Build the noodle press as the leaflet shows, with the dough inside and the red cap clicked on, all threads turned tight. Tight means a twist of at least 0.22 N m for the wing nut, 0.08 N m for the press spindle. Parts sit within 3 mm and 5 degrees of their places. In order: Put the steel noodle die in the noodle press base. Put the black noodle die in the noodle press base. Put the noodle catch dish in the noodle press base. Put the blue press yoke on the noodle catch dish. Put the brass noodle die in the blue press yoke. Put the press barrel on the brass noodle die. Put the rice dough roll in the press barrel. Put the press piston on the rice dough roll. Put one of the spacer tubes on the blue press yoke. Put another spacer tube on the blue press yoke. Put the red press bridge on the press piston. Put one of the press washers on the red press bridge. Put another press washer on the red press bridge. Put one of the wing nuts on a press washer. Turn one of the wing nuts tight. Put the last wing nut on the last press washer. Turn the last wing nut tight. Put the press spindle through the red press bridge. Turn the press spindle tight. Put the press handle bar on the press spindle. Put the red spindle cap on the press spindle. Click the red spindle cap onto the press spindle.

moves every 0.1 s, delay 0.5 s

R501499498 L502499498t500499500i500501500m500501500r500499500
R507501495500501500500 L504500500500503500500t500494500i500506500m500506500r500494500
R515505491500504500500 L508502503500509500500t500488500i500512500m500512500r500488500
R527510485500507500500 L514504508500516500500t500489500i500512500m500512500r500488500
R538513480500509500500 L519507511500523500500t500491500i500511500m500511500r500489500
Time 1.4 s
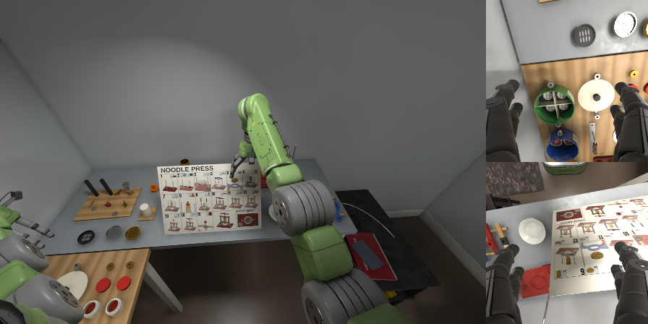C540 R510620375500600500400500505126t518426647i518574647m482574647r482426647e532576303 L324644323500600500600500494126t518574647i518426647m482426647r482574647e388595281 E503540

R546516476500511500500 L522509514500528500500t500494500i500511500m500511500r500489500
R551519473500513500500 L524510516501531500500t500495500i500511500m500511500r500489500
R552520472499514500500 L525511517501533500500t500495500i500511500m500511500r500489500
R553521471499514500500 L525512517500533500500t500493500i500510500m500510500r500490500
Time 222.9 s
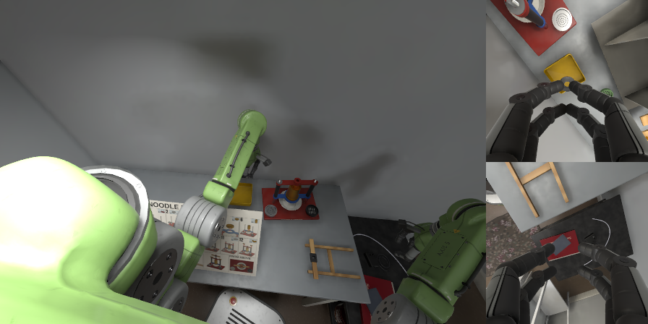C550 R637665291500600500548500588031t518476647i518523647m482523647r482477646e580618241 L511650362495600503438499422006t519510647i518488648m482493646r482505646e481603293 E528550

Re501499501 L559490498e539482516
L559490498
L556492499
L544504499
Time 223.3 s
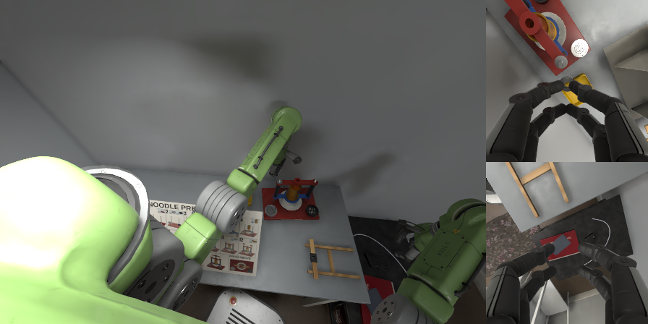C550 R637665291500600500548500588031t518476647i518523647m482523647r482477646e580618241 L536646361495600503437499422006t519510647i518488648m482493646r482505646e495597300 E528550

L530517499501501499500
L514523500
L503520500
L498512500
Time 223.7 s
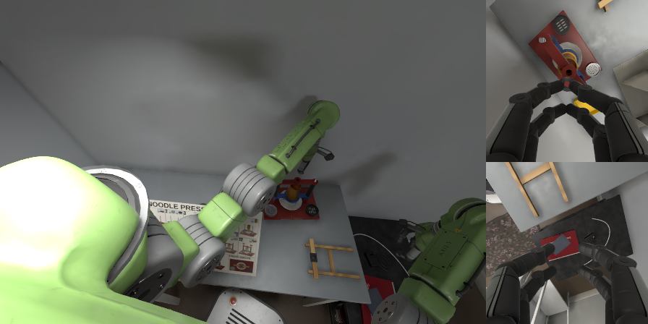C550 R637664291500600500548500588031t518476647i518523647m482523647r482477646e580617241 L561642361495600502437499423006t519510647i518488648m482493646r482505646e511587306 E528550

L497505500
hold
hold
hold
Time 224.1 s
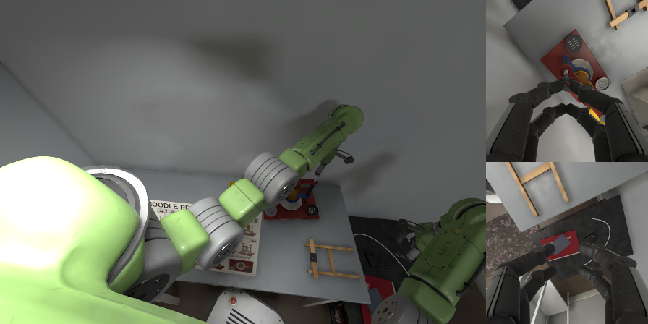C550 R637665291500600500548500588031t518476647i518523647m482523647r482477646e579617241 L573648361495600503436499423006t519510647i518488648m482493646r482505646e517587308 E528550

L499501499
L499503498
L499505498
L499505498
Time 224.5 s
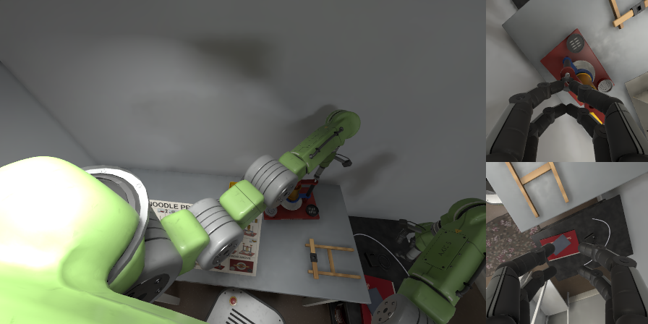C550 R637664291500600500548500588031t518476647i518523647m482523647r482477646e580617241 L573650361496600503436500423006t519510647i518488648m482493646r482505646e517588308 E528550

L499505498
L498505498
L498505499
L498504499
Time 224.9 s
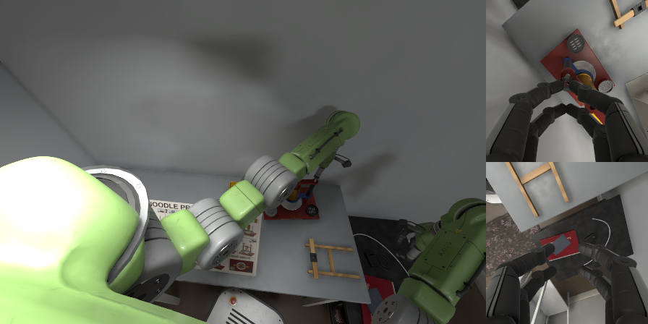C550 R637664291500600500548500588031t518476647i518523647m482523647r482477646e580617241 L573652360496600503436500423006t519510647i518488648m482493646r482505646e517589308 E528550

L498502499
L498501499
hold
hold
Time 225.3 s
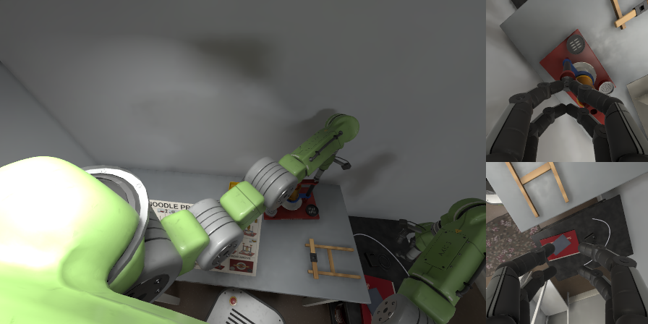C550 R637664291500600500548500588031t518476647i518523647m482523647r482477646e580617241 L573654360496600503436500423006t519510647i518488648m482493646r482505646e517590307 E528550

L498499500
Lt500497498i500507497m500502499r500499498
Lt500505499i500498498m500493500r500508500
Lt500511499i500492499m500487500r500515500
L498499499t500511500i500490500m500487501r500514501
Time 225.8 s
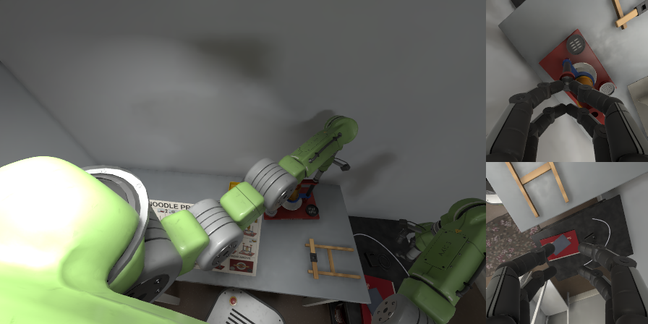C550 R637664291500600500548500588031t518476647i518523647m482523647r482477646e580617241 L573655360496600503436500423006t519510647i518488648m482493646r482505646e517591308 E528550

L498497499
L498489499t500502500i500496500
L496481499i500499500
L484475499500501500500
L469476499500502500500
L453486500500503500500
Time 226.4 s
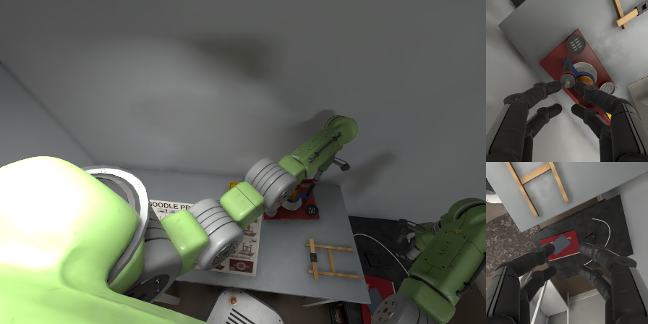C550 R637664291500600500548500588031t518476647i518523647m482523647r482477646e580617241 L573655360496600503436500423023t519520647i518481647m482482646r482518646e517591307 E528550

L442498501499504500500
L437505501499504500500
L436505502499504500500
L437505501499504501500
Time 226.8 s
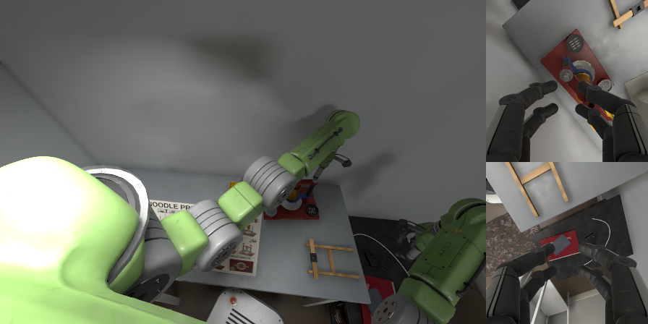C550 R637665291500600500548500588031t518476647i518523647m482523647r482477646e580617241 L569647360496600503435500424026t519521646i518479647m482479647r482521647e512589306 E528550

L437505501499505501500
L438506500499505500500
L437506499499504500500
L437506498499504501500
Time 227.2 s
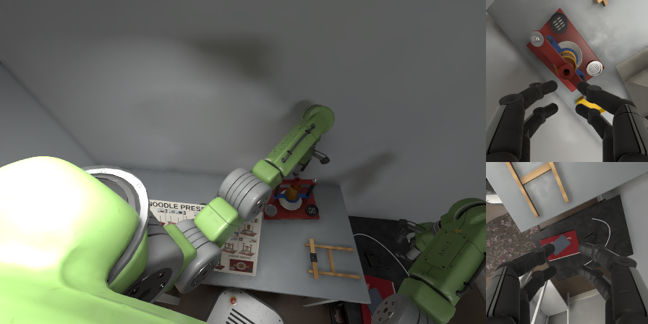C550 R637664291500600500548500588031t518476647i518523647m482523647r482477646e580617241 L547646361497600504431501427026t519521646i518479647m482479647r482521647e496597300 E528550

L437505498500504501500
L437505497500504501500
L437505497499504501500
L438505496499505501500
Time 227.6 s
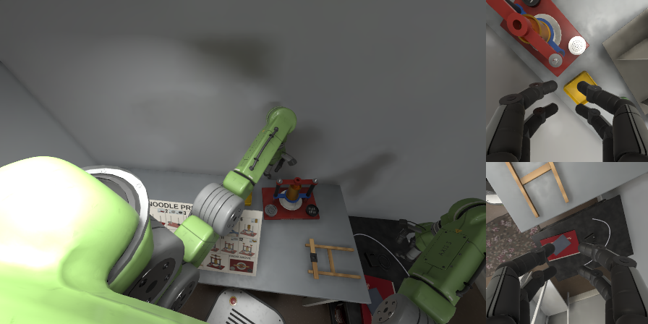C550 R637664291500600500548500588031t518476647i518523647m482523647r482477646e580617241 L522648361498600503426501432026t519521646i518479647m482479647r482521647e482602294 E528550

L438505496500505500500
L438506495500504500500
L439506494499504501500
L439505494499504501500
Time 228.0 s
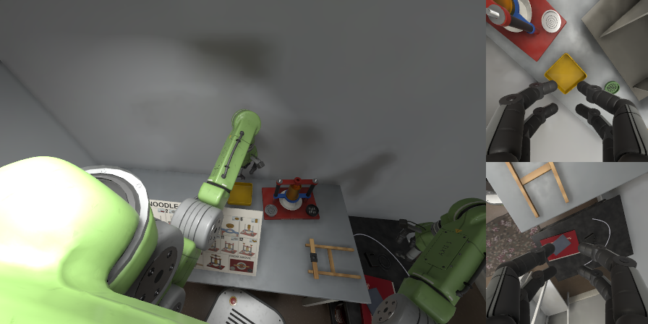C550 R637664291500600500548500588031t518476647i518523647m482523647r482477646e581617241 L496650361498600503423501437026t519521646i518479647m482479647r482521647e472606287 E528550

L439505494500504501500
L439506493500504501500
L439507492500505501500
L439507491500505501500
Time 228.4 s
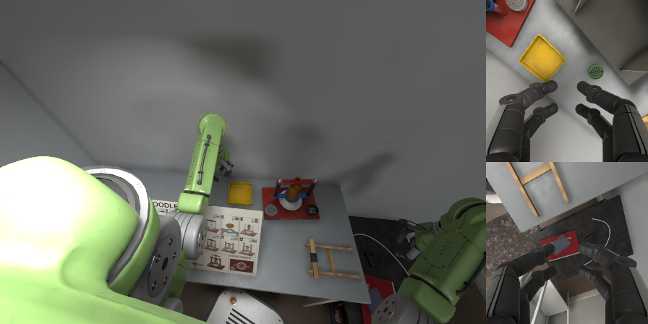C550 R637664291500600500548500588031t518476647i518523647m482523647r482477646e581617241 L471653359499600502419501442026t519521646i518479647m482479647r482521647e464609283 E528550

L440508491499504501500
L440509490499504501500
L440509490500504501500
L440510489500504501500
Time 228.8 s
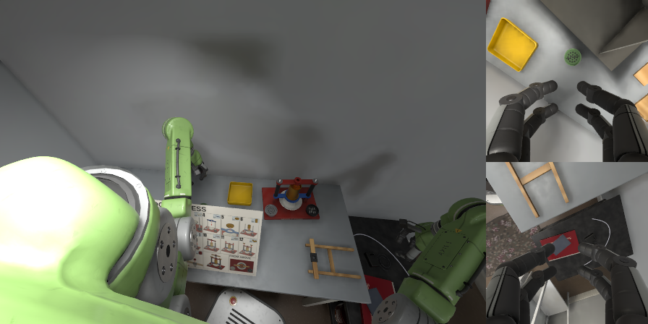C550 R637664291500600500548500588031t518476647i518523647m482523647r482477646e581617241 L446655357500600502415501447026t519521646i518479647m482479647r482521647e459611282 E528550

L441511488500504501500
L441512487500505501500
L442513486500505501500
L442513486500504501500
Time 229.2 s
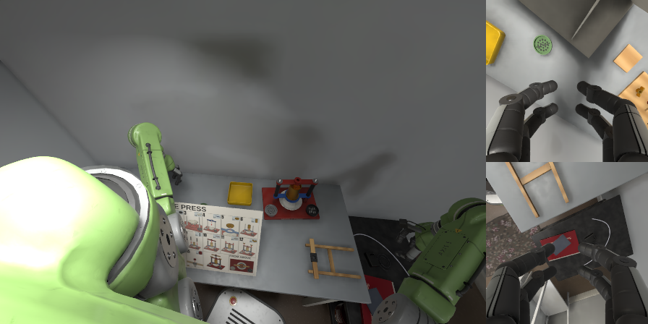C550 R637664291500600500548500588031t518476647i518523647m482523647r482477646e581617241 L421659353500600501412501453026t519521646i518479647m482479647r482521647e452614285 E528550

L442513486500504501500
L443515486500504501500
L445518486500504501500
L451527487500504501500
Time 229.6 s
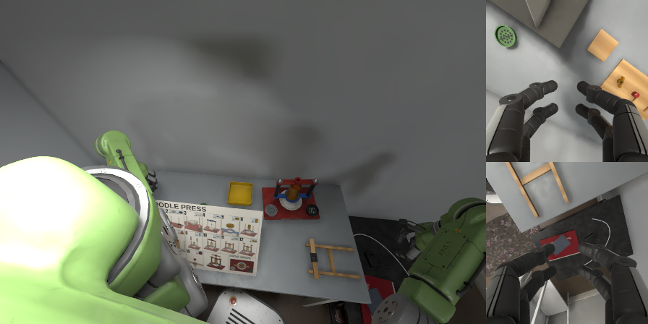C550 R637664291500600500548500588031t518476647i518523647m482523647r482477646e581617241 L396664348500600501409501459026t519521646i518479647m482479647r482521647e441616288 E528550

L458536489500503502500
L472542493500502502500
L486540496
L496533498
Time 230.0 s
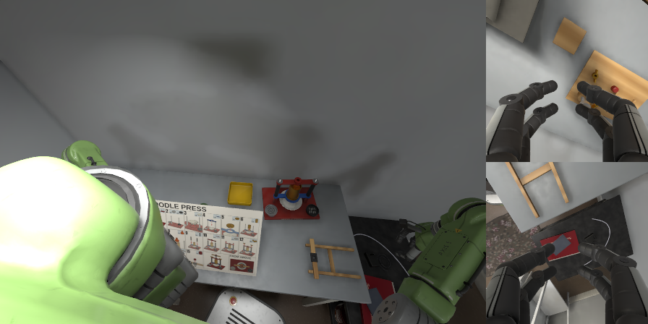C550 R637664291500600500548500588031t518476647i518523647m482523647r482477646e581617241 L373670342501600500407501464026t519521646i518479647m482479647r482521647e428615292 E528550

L499523499
L500511500
hold
hold
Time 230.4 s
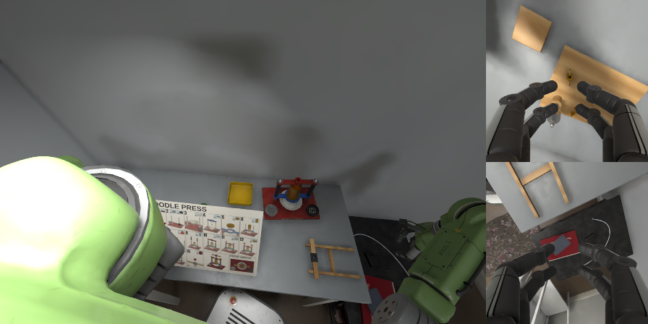C550 R638664291500600500548500588031t518476647i518523647m482523647r482477646e582617241 L358686339501600499405501468026t519521646i518479647m482479647r482521647e419617294 E528550

hold
hold
L501499499
L502499499
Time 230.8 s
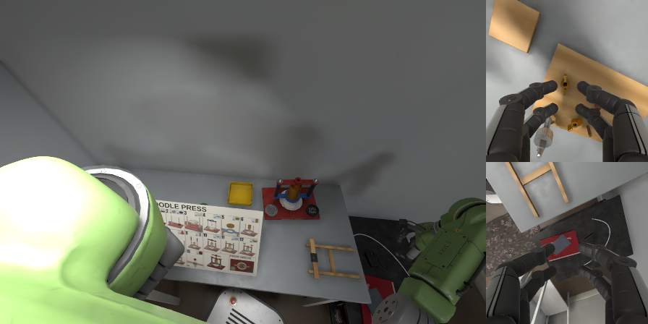C550 R638664291500600500548500588031t518476647i518523647m482523647r482477646e581617241 L357694339500600500405500468026t519521646i518479647m482479647r482521647e418618294 E528550

hold
hold
hold
L502506498t500495500i500505500m500505500r500495500
L503514498
